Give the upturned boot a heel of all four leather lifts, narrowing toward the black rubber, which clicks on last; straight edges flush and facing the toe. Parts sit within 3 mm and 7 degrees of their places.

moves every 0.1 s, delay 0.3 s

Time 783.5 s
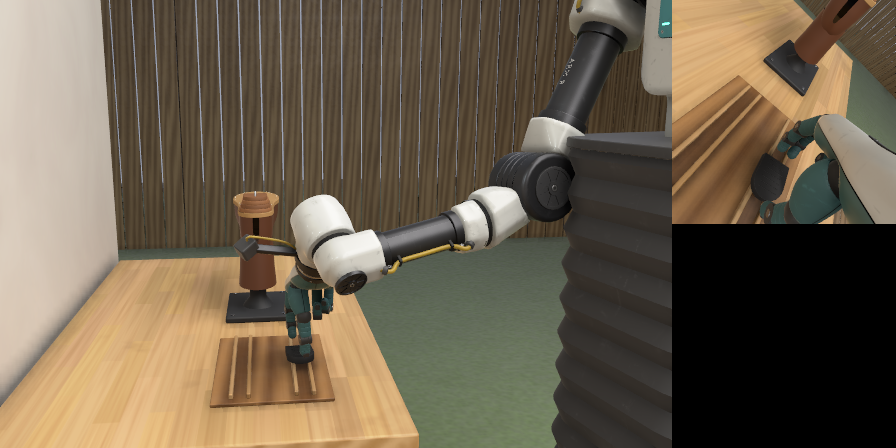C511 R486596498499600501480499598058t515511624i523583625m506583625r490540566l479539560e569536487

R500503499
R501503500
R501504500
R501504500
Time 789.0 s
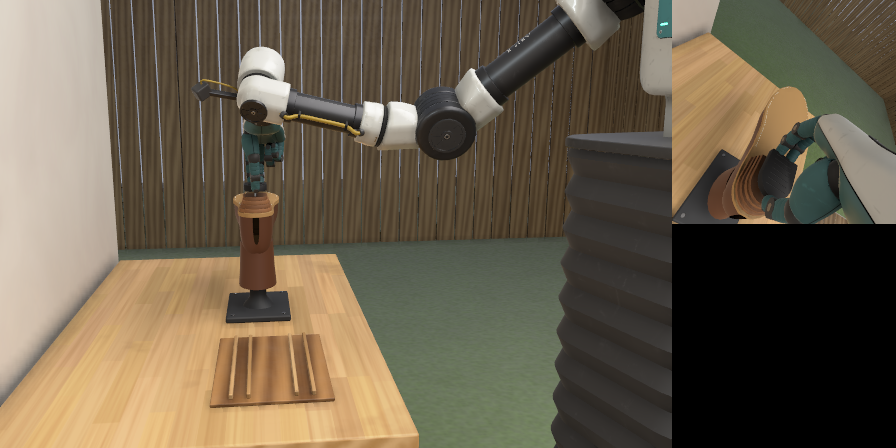C511 R462544563500600501489499599045t515516624i524576625m506576625r490543555l478542551e544515528

R501503499
R502504499
hold
hold
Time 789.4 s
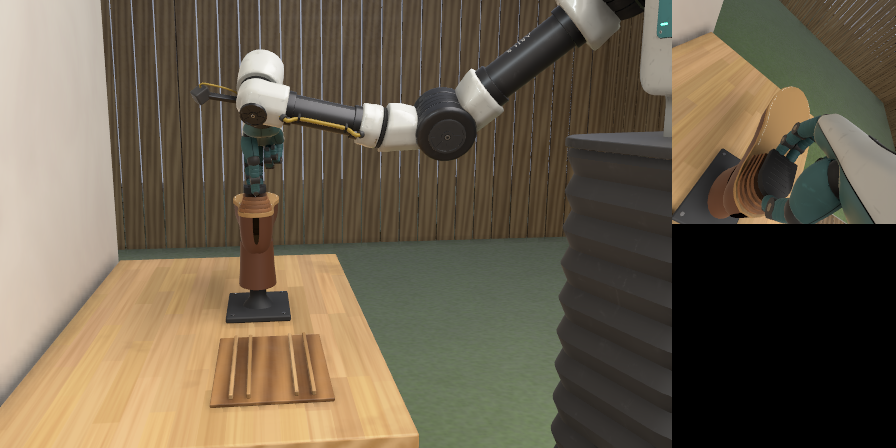C511 R462546563501600502487498599045t515516624i524576625m506576625r490543555l478542551e544515528

R501498499
hold
hold
hold
hold
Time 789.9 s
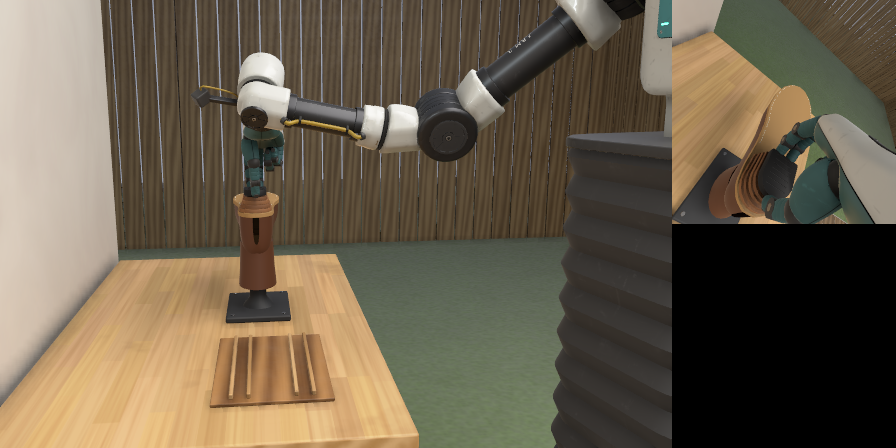C511 R462546563500600502487498599045t515516624i524576625m506576625r490543555l478542551e544516528

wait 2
R501500499
R501501499
R501502499
R501504499
R501505499
R501498500
R501498499
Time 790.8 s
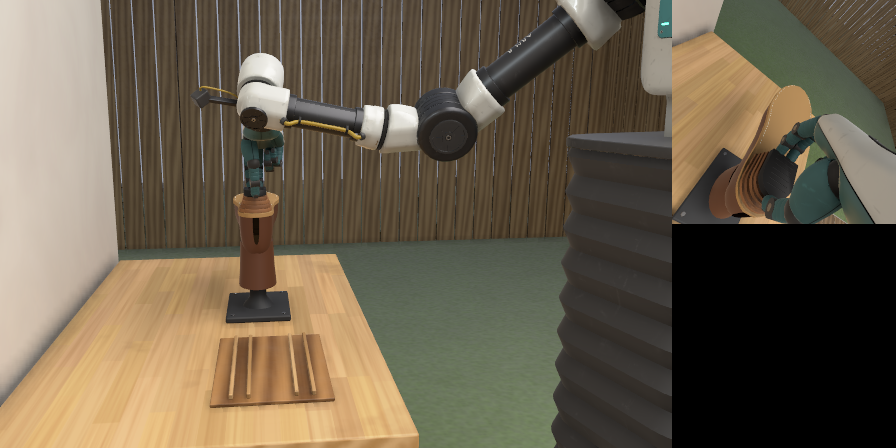C511 R462547563500600502488498599045t515516624i524576625m506576625r490543555l478542551e544516527

hold
hold
hold
hold
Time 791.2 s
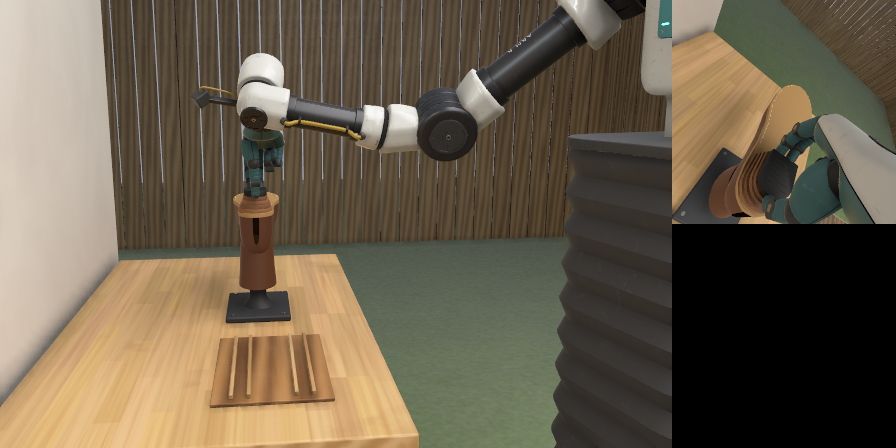C511 R462547563501600502488498599045t515516624i524576625m506576625r490543555l478542551e544516527

hold
R500498498
R500496498
hold
R500495498
Rt500520496
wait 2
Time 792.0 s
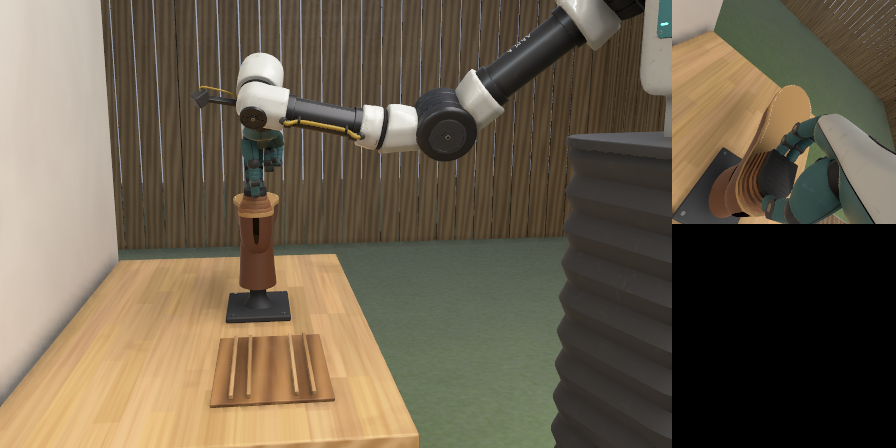C511 R462547563501600502488498599045t515516624i523576625m506576625r490543555l478542551e544516527

R501496499t501510499i500495500m500495499
R501497499t501500500i500499500m500499500
R501498499t501498500i500502500m500502500
Rt500496500i500504500m500504500
R501490499t500490500i500510500m500510500r500499502l500499501
R501480499500500501500t500479500i500521500m500521500r500496504l500498505
R503474499503501508500t501479500i500523499m500524500r500499505l500499503
R505476498507501516500t500484498r500499503l501498503
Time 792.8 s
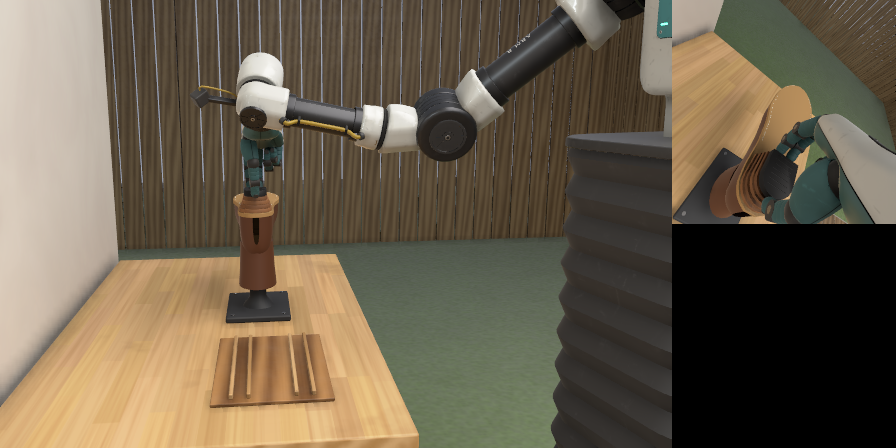C511 R462546563501600502488498599050t515514624i524579626m506579625r490543555l478542551e544516527

R508478497511502525500r500501504l501498503
R509478495513503532500t500497499r500500504
R512480493513502536500
R516483492512500537500r500500502l500500502
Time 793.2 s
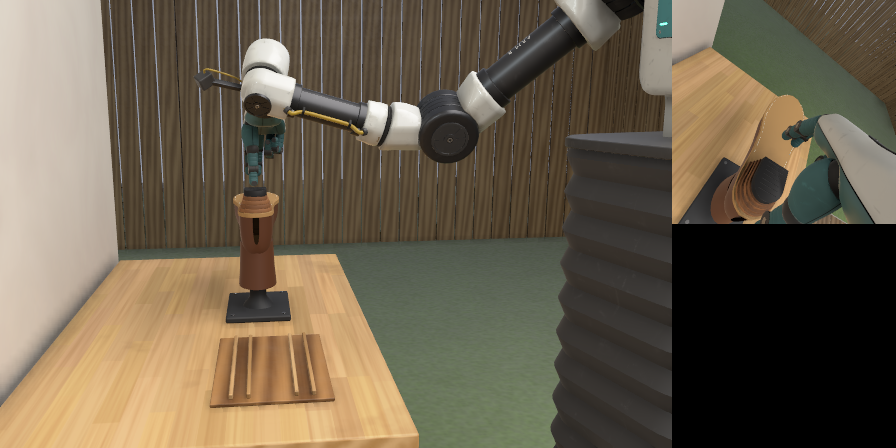C511 R462539562491599506489493599096t515491624i524605625m506604626r490541560l478540555e547517529

R523488490511498534500r500500502
R532492487510497529500l500501501
R543498483508497518500r500499501
R548504482505499507500
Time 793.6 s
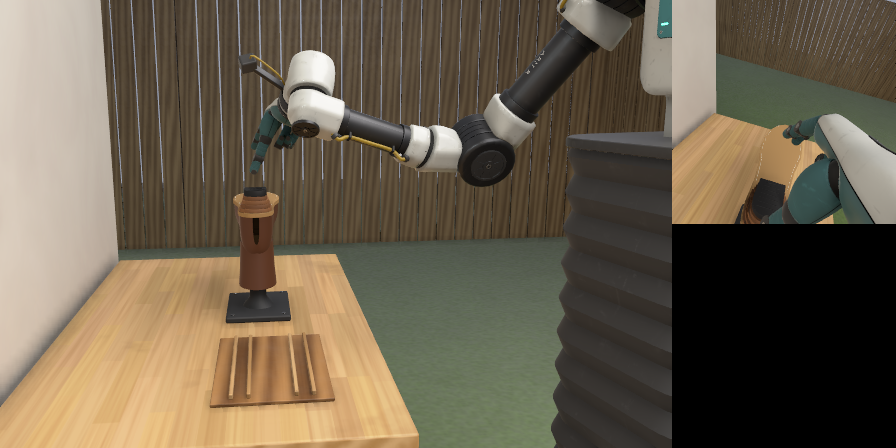C511 R464531561449583523499473596096t515488623i524605624m506606626r490541564l479538558e563528536

R540506485503500501500
R527505489502501499500
R513502494
hold
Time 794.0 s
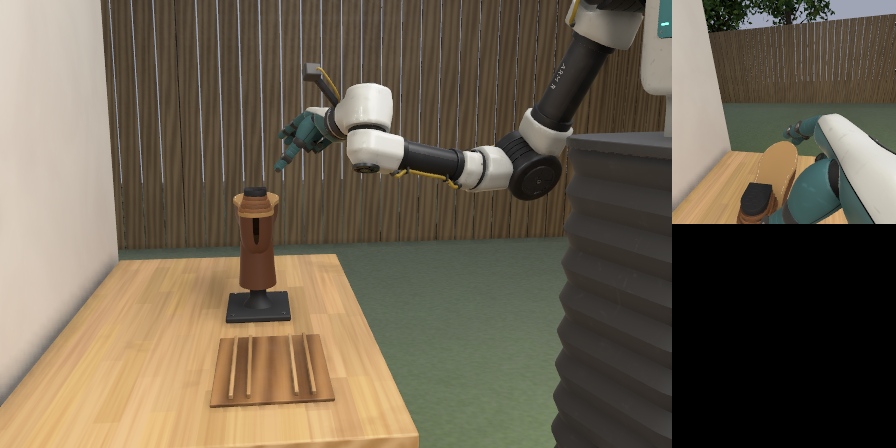C511 R476529556429564529504463593096t515488623i524605624m506606626r490540566l478539559e584534541

hold
hold
hold
hold
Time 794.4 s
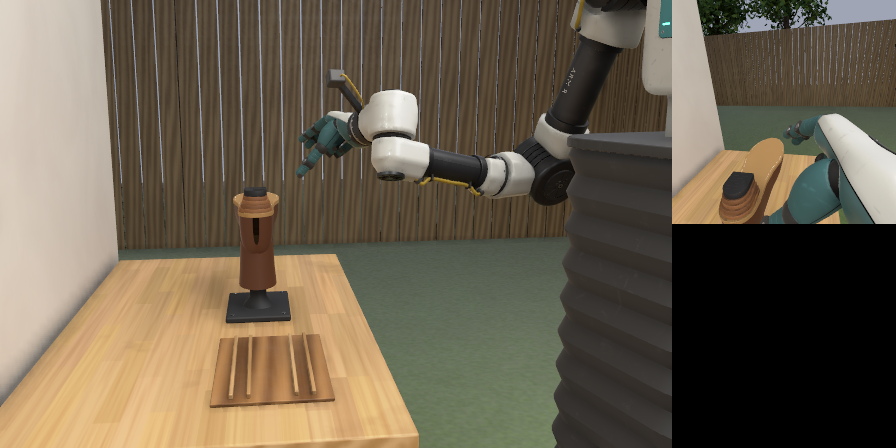C511 R486531553429564531505461592096t515488623i524605624m506606626r490540566l478539559e590536540

R500499498
hold
hold
hold
hold
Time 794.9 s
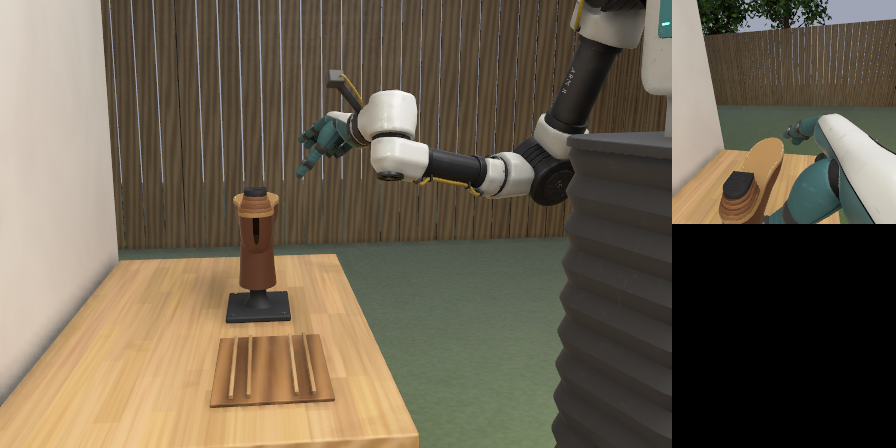C511 R486531553430564531505461592096t515488623i524605624m506606626r490540566l478539559e589536539

hold
hold
hold
hold
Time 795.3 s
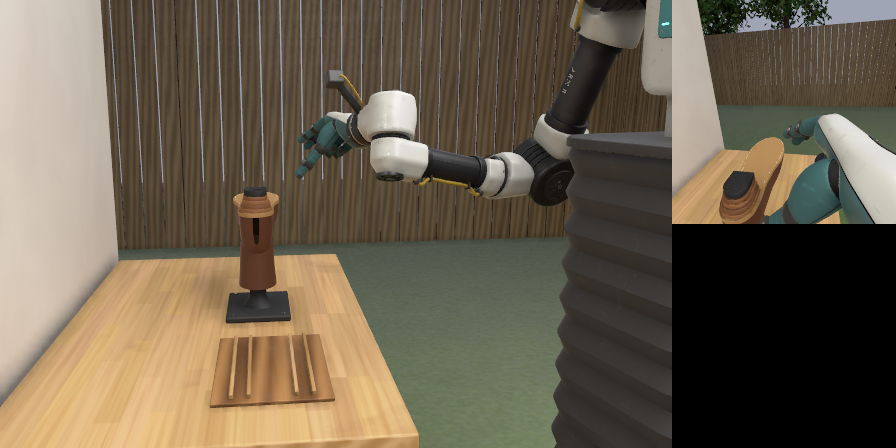C511 R485531553430564531505461592096t515488623i524605624m506606626r490540566l478539559e589536539

hold
hold
hold
hold
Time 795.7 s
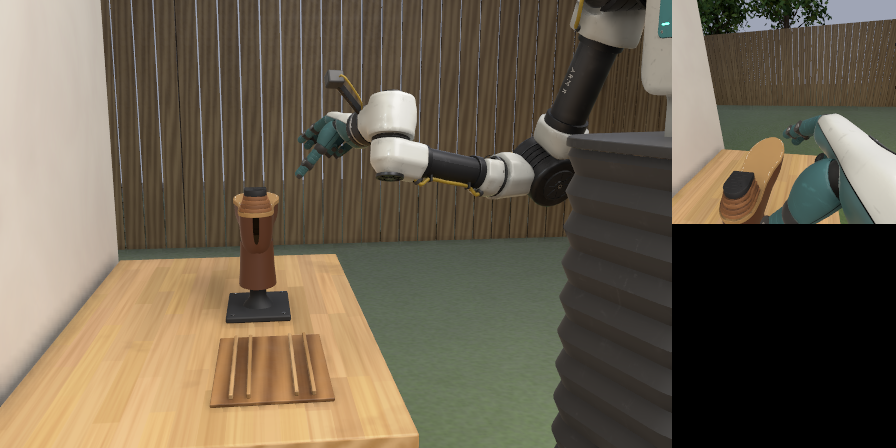C511 R485531553430564531505461592096t515488623i524605624m506606626r490540566l478539559e589536539

done
